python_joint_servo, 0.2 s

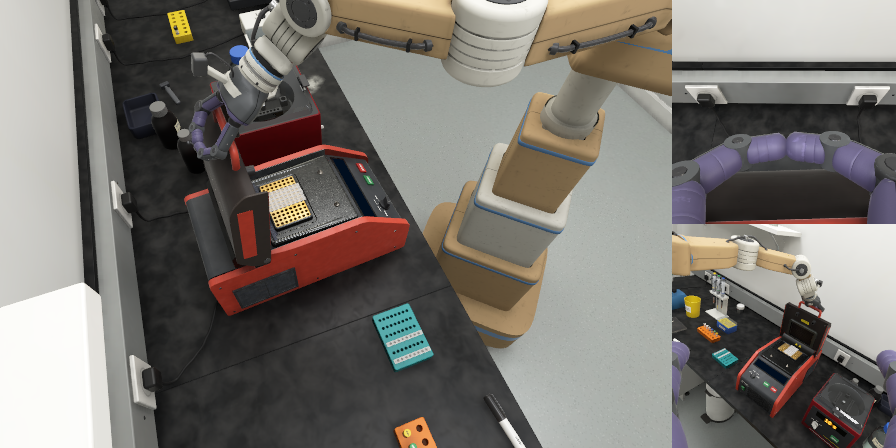R joints 127 75 -91 144 -16 17 -160, 261 -86 685, 19 96 -19, 97 -15 20, 126, tips 0 -74 146, 0 74 147. L joints 89 52 -91 59 -54 -38 -137, 586 629 397, 51 57 -64, 74 -67 0, 0, tips 0 8 130, 0 -5 130. Torso joints 753. Camera 202 936 878, 23 -48 -85, -91 -42 -1
right.servo_j([2.222, 1.303, -1.597, 2.521, -0.274, 0.302, -2.790])
right.gripper.move(0.126)
right.move_thumb(0.000, -0.074, 0.146)
right.move_index(0.000, 0.074, 0.147)
left.servo_j([1.559, 0.916, -1.584, 1.033, -0.941, -0.670, -2.399])
left.gripper.move(0.000)
left.move_thumb(0.000, 0.008, 0.130)
left.move_index(0.000, -0.005, 0.130)
torso.move(0.753)

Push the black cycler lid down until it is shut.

right.servo_j([2.220, 1.303, -1.598, 2.523, -0.274, 0.300, -2.792])
left.servo_j([1.540, 0.981, -1.573, 1.277, -1.069, -0.775, -2.201])
left.move_thumb(0.000, 0.005, 0.128)
left.move_index(0.000, 0.000, 0.127)
